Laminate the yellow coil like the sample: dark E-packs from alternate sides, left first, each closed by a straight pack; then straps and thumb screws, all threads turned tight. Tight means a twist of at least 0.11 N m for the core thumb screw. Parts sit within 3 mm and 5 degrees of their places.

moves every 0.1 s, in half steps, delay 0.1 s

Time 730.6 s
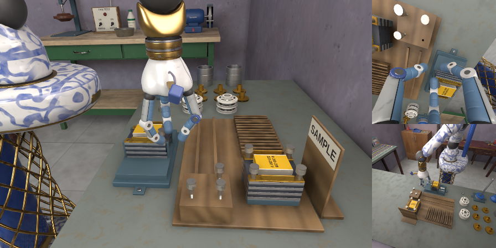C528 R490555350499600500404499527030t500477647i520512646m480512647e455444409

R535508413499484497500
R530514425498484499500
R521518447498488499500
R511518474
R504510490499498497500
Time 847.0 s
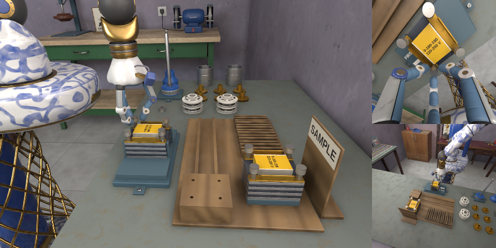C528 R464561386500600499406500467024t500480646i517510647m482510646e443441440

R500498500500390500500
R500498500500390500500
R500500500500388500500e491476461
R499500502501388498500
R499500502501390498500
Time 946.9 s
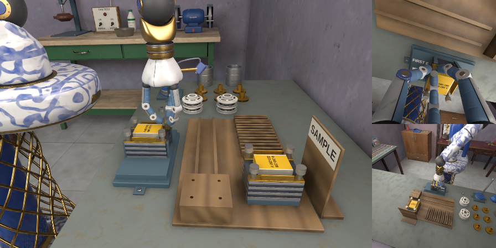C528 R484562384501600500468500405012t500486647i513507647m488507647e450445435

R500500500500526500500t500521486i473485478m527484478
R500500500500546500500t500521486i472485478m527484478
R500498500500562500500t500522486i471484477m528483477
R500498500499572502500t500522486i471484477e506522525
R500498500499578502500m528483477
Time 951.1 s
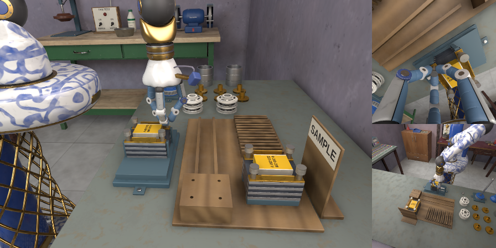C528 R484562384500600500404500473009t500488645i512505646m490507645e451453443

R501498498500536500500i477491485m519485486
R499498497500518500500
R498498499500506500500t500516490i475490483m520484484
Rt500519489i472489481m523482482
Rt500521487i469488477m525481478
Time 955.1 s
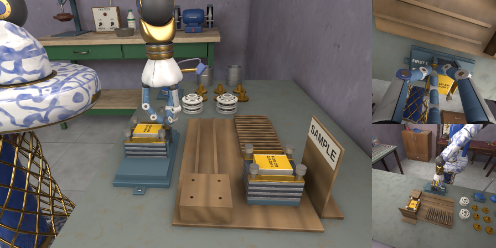C528 R484562384501600500465500406009t500487645i511506645m490506645e450445435

R500500500499554502500
R500500500499564502500
R501500498500558500500
R501500498500536500500i469486477m525480478
hold
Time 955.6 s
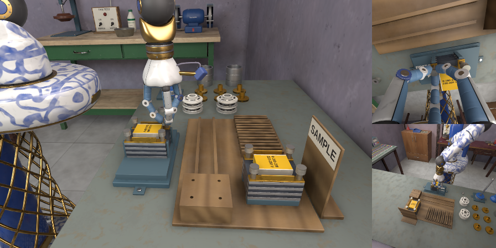C528 R484562384500600500428500431009t500487645i512504645m492508645e450449439

R501500498500502500500
hold
R501500498500504500500i468488477m524479478
R501500498500522500500
R501500498500540500500e506516513
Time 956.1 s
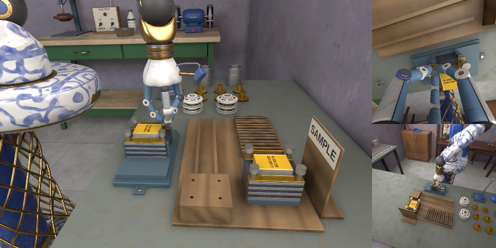C528 R484562384500600500421500439009t500487645i512505646m491508645e451449440

R501500498499550502500
R501500498499548502500m524478478
R501500498500530500500
hold
Ri468489476m523477477
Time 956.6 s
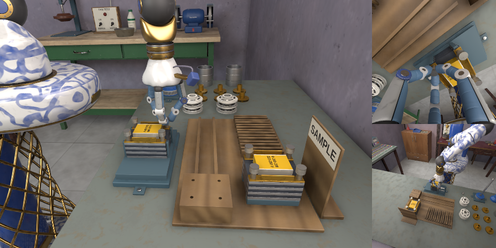C528 R484562384500600500406500467009t500487645i512505646m491508645e451452443

hold
R501500498500504500500
R501500498500518500500
R501500498500534500500
R501500498500540500500t501523485i467490476m522476477
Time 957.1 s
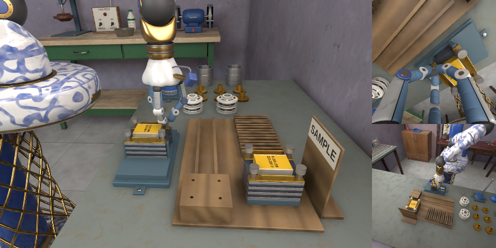C528 R484562384500600500403500476009t500487645i512505646m491508645e451453443

R501500498500538500500e504516509
R499498497502526501500
hold
hold
R501496498500502500500t501518490i475489484m520482484
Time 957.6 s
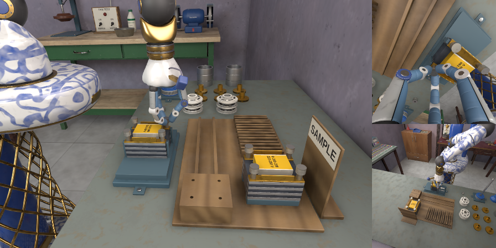C528 R484562384500600500400500498009t500487645i512504646m491508645e452455444

R501494498499504502500t500506497i490498496m506493496
R499494497500506500500t500499500i500501500m499500500
R499496497500502500500t500499500i500501500m499500500
R501498498500482500500t500499499i501501499m499500499
R500498500500454500500t500498500i502501500m499500499
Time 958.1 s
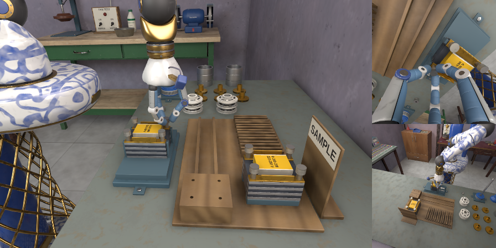C528 R484561384499600500400499495014t500485646i514505646m489510646e452455444

R500498500501422498500t500497500i503502500m498500499
R500500500499398497500t500497500e493474477
R500500500499388497500t500499500m499500499
R500500500501390498500m499500500
R498500499500412500500t500499501i501502500m497500501e496478476
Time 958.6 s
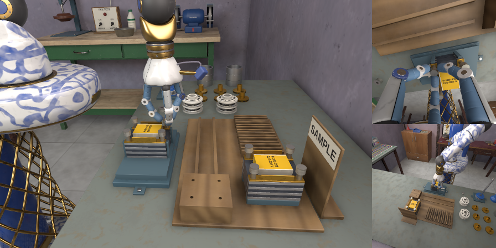C528 R484561384500600500443500418019t500482646i516507646m487510645e450447437

R500500500500438500500t500501501i497501500m498498501
R499500502500468500500t500503501i495499500m501497501
R500500500t500505500i496499500
R500502500t500505500i496498500m503498500
R500502500500504500500t500505500i496498500m504498500
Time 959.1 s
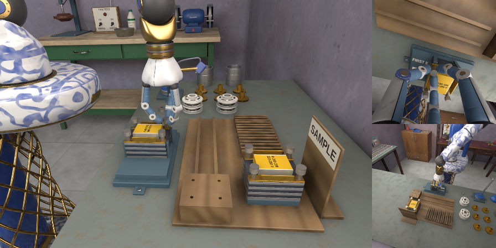C528 R484562384500600500469500405014t500485647i513507647m487508646e450445435

Rt500504498i495497498m505497498
R500502500500502500500t500514492i483490489m517490489
R500502500500504500500t500522486i473485479m526485480
R500500500500506500500t500522486i473485479m526485480
Rt500523485i471484477m528483478
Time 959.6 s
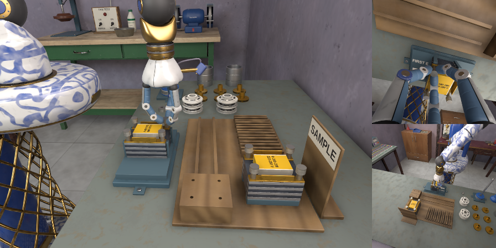C528 R484562384500600500466500406009t500488646i511506646m489507645e450445435

Rt500523485i471484476m528483477
hold
Ri470484476
R499498497500504500500
R499498497500526500500
R501498498500552500500e503516518
R501498498500562500500
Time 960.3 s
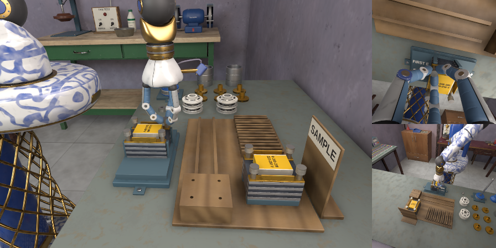C528 R484562384500600500458500409009t500488646i512505646m490508645e450446436

R499498497500560500500i469486476m526480477
R499498497500538500500
Ri467490476m523477478
hold
Ri466492475
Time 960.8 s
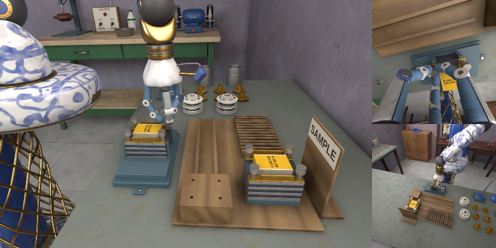C528 R484562384501600500426500433009t500488645i513502645m492510645e451449439

R501498498499504502500
R499498497499522502500i465493476m522476478
R499498497500542500500
R499498497500552500500e504518517
R499498497499550502500t501523485i465494475m521474478
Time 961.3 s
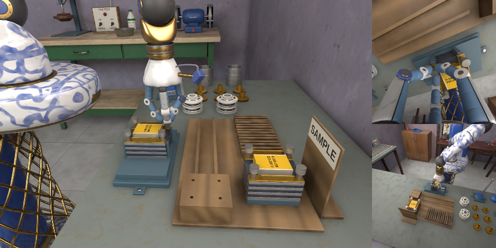C528 R484562384500600500414500449009t500488646i513502645m492510645e451450440

R498498499499532502500t501523485i466496476m521472477
R498498499500512500500
Rt501523485i466498477m519470476
hold
R497496501500502500500t501518490i473496483m518476482
R497494501500504500500t500506497i491499496m506492496
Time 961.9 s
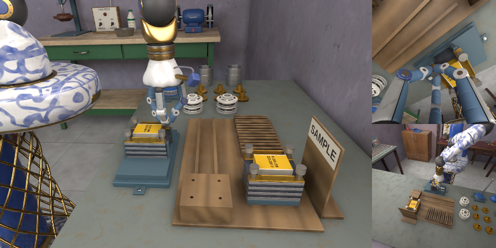C528 R484562384500600500406500466008t500488645i511500645m492511645e452453442

R497494501500504500500t500499500i500501500m499500500
R498494499500506500500t500499500i501501500m499500500
R500494500500502500500t500499500i501502500m498500500
R500498500500480500500t500499499i501502499m498501499
R499500502500458500500t500497499i502503499m496501499
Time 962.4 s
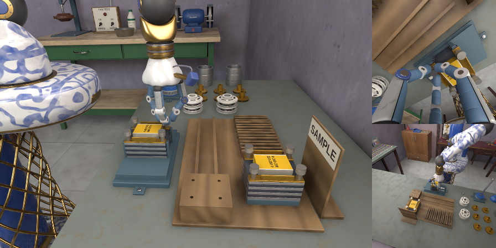C528 R484561384500600500405500467014t500485646i514501645m491513646e451452442

R500500500500440500500t500497499i502502499
R500498500499432497500m498501501e495484485
R500498500499428497500t500499500i502502501m498500501
R499500502500428500500t500499501i501504502m497498502
R500500500500436500500t500498501i501505502m496497501
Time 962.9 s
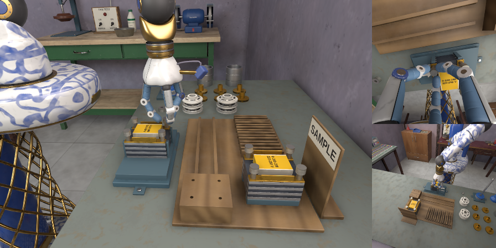C528 R484561384501600500435500424019t500482645i516503644m487514645e450448439

R501500498500448500500t500500501i498504501m498496501
R498500499500470500500t500504501i496501501m502495501
R500502500m503496500
Rt500505500i496498500m504497500
R500504500500502500500t500504498i495497497m506496497
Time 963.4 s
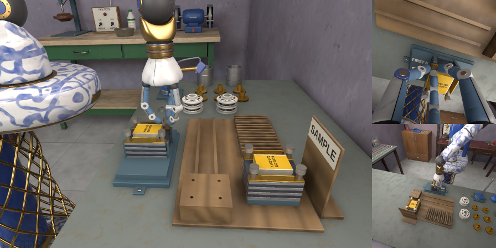C528 R484561384500600500469500405015t500484647i514508647m486508647e449445435

R499502497500504500500t500510494i487493492m513492492
R499502494t500516491i480489487m520488487
R497502493500504500500t500518490i479489486m521488486
R498500492500506500500t500522487i475486481m525486481
Rt500523486i474487481m525486481
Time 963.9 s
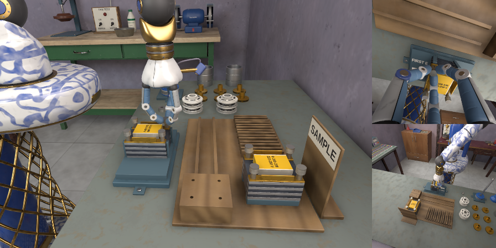C528 R484562384500600500467500406010t500486646i511505645m490506645e450445435

hold
hold
R497500493500528500500
R496500495500556500500e504516519
R496498495499564502500t500523487i474489482m523486483
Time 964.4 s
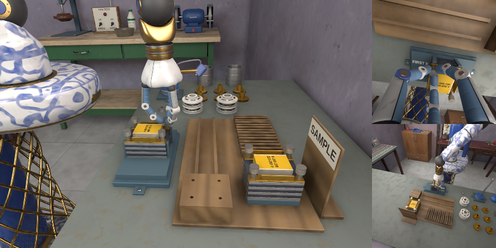C528 R484562384501600501448501415009t500485646i512503645m491507645e450447436

R496498495499560502500m521484483
R496500495497538501500
Rt500522487i472492482m518482484
Ri472494483m517481485
R497498493500502500500
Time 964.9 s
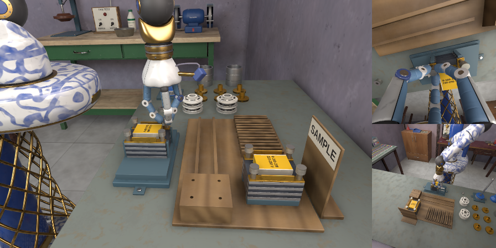C528 R483562384500600500426500432009t500485646i513502645m493508644e451449439

R497498493500506500500i473495483m516481485
R496500495499524502500
R496498495499544502500i473496484m515480485
R495498497499554502500e503518518
R495498497499550502500i472498484m514479485
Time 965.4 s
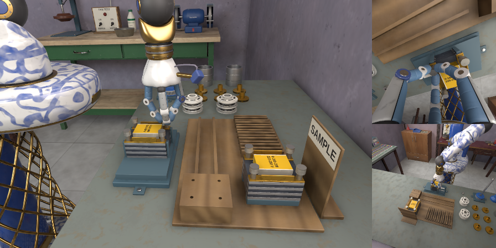C528 R483562384500600500411500454010t500485646i513500645m494508644e451451441

R495498497499532502500t501521487i471499484m512478485
Rt501521488i473501486m512476486
R495498497500504500500t501521488i474503486m511476485
Rt501521488m511475485
R494498499t501516492i480500490m511482489
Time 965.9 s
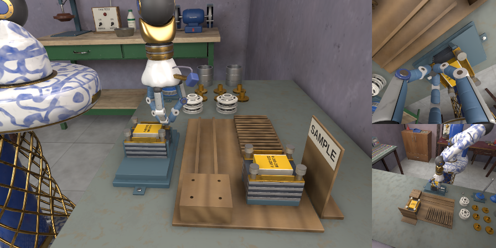C528 R484562384500600500406500466009t500485646i512499644m493509645e451452442

Rt500505497i493500497m504494497
Rt500499500i501500500m499500500
Rt500499500i501501500m499501500
Rt500499499i501502500m498501500
Rt500500499i501503500m498501500
Rt500496499i505506500m493503500
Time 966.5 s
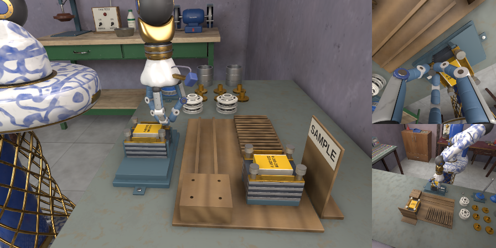C528 R483562384500600500406500467014t500481647i514499645m492510645e451452442

Rt500494499i507510501m491503501
Rt500494500i505509502m491502502
Rt500498501i503507502m493501502
Rm496500501
Rt500502500i501504501
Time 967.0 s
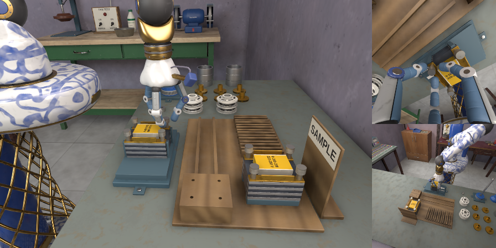C528 R483562383500600500406500467030t500475646i520508646m482512646e451452442

hold
Ri501505501m499500500
R498498499
R498492499i501505501
R497484498500494500500i500506501
R492474495500470500500i500502500
R486470489500446500500i500499500
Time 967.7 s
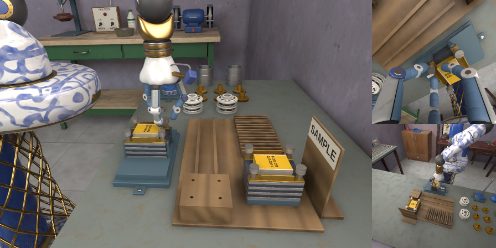C528 R482560383500600500406500465032t500477646i521514647m480512647e450451442

R475476480501422498500i500498500e481460469
R466486474501404498500i500498500
R463494472500396500500
R460498473500394500500
R460498473500396500500
